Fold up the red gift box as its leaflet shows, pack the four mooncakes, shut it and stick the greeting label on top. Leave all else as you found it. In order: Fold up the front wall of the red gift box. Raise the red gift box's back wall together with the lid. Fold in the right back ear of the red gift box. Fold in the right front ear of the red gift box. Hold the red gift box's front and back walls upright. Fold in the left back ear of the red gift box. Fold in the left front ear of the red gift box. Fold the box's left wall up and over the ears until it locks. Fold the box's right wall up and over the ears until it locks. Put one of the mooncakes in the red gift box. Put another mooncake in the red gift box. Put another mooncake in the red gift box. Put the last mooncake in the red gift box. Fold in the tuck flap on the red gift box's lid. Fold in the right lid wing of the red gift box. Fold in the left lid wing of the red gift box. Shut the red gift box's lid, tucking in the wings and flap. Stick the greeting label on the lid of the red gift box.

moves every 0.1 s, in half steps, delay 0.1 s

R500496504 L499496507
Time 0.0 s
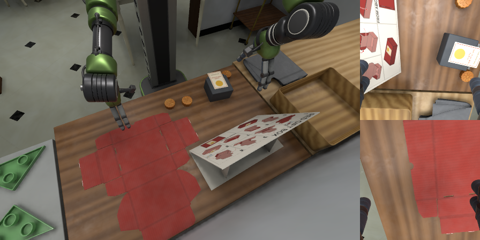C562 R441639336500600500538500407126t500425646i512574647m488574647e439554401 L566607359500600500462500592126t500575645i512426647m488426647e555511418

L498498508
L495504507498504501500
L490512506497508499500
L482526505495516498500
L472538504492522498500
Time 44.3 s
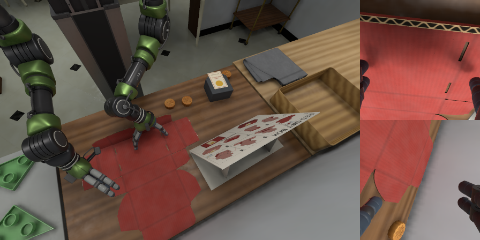C562 R440650262573551455550415485100t500441645i512557647m488557647e373596366 L469673318510595471591503541126t500575646i512426647m488426647e476596405

R495548369511464478500 L498544501
R496546376509466479500 L498542501
R497534401507472484500 L499534503
R498522439506482490500 L500530504
hold
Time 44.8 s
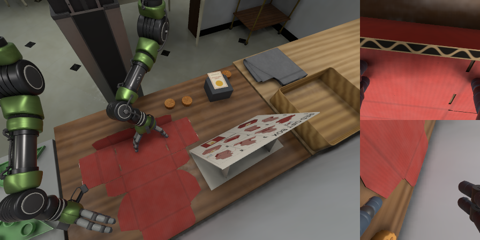C562 R440659238588541476540409490100t500441645i512557647m488557647e382591332 L468678317510595470591503541126t500577645i512425646m488426647e475596403

Lt500497501i500501501
Lt500496501
Lt500495501
hold
Lt500494502i500502501
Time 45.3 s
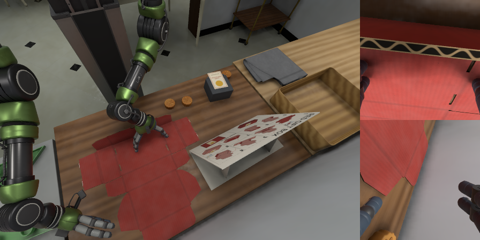C562 R440660237589541479539409490100t500441645i512557647m488557647e382588325 L468678317510595470591503541126t500578644i512425646m488426647e475596403

R500500500 Lt500494503
R498500501 Lt500493503
Lt500493504i500503501
Lt500492504
hold
Lt500491504i500504502
hold
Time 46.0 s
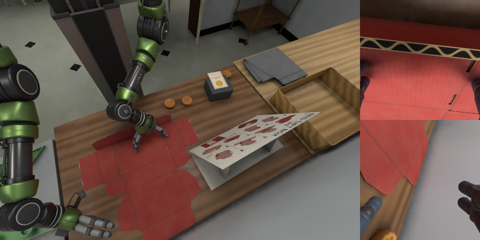C562 R440660237589541479539409490100t500441645i512557647m488557647e382588325 L468678317510595470591503541126t500577645i512425646m488426647e475596402

Lt500491504
R503502501 Lt500490504i500505502
R507516501499500503500
R513532502
R517542502 Lt500489504i500506503
R518542504501500502500
R519530505 Lt500489504i500507503
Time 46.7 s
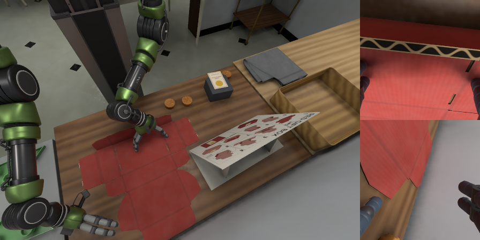C562 R441664237588541479540409490100t500441645i512557647m488557647e383587324 L468678317511595471591503542126t500577645i512424646m488426647e475596402

R519518505 Lt500489504
R518510508 Lt500488504i500508503
R517506509
R516504507 Lt500488505
R513504506t500496500 Lt500487505i500509503
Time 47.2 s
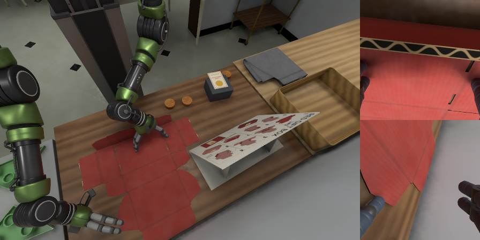C562 R444667238588542478541409491097t500444646i512557647m488557647e385586322 L468678317511595470591503541126t500577645i512424646m488426647e475596402

R507500508499500489500t500496500
R499496510496500477500
R493492511495500466500t500496499 Lt500486505i500509504
R488488511494500462500 Lt500485505i500510504
R491482512495500464500t500499500 Lt500485506
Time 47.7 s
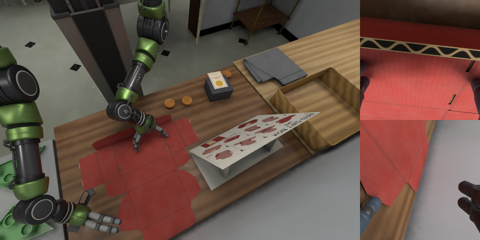C562 R444665238592533477532406494102t500439645i512557647m488557647e384587323 L468678317511595470591503542126t500577645i512424646m488426647e475596402

R494480510497500470500t500502501
R498482508t500504501 Lt500485506i500511504
Rt500507502 Lt500484505
R506494506t500508502 Li500511504
R507498505502500495500t500509502
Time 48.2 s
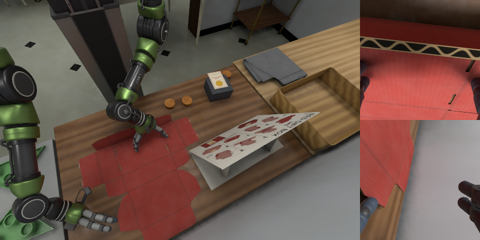C562 R442662239595519476519402497104t500436645i512557647m488557647e381588323 L468678317511595471591503542126t500577645i512424646m488426647e475596402

Rt500509501 Lt500483506i500512505
Li500513505
Rt500508501
Lt500482506
Li500514505
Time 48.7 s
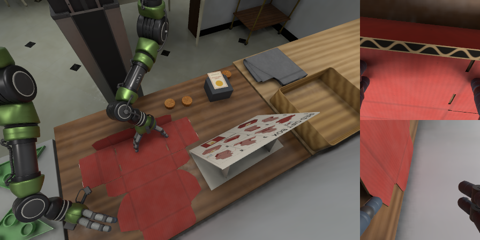C562 R442662239595519476519402497099t500441645i512557647m488557647e381588324 L468678317511595471591503542126t500577645i512424646m488426647e475596402

hold
R510496506 Lt500481506
R515488506503500498500 Li500515505
R523476508503498501500t500505502 Lt500481507
R533468509505498504500
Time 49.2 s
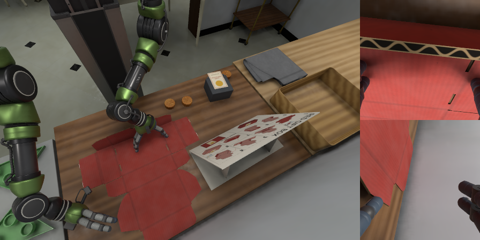C562 R442661239595519476519402497098t500442645i512557647m488557647e381588324 L468678317511595471591503542126t500576645i512424646m488426647e475596402

R542464513505498509500 Lt500480507i500516505
R548464516507500512500t500503501
R547462515506500515500t500501500 Li500516505
R528462505506500515500 Lt500479506
R504462495506500515500t500498500 Li500517505
